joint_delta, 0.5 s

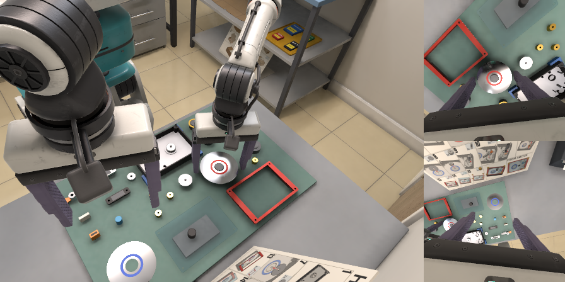R joints 114 25 -105 66 -68 96 -115, 557 -178 246, 0 0 -100, -43 -90 0, 105. L joints 90 23 -101 83 91 -79 26, 509 101 32, 0 0 -100, -55 -83 0, 105. Torso joints 349. Base. Camera 767 -222 634, -42 46 -78, 66 75 9

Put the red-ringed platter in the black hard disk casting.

L501500501501501498500477 B500500500
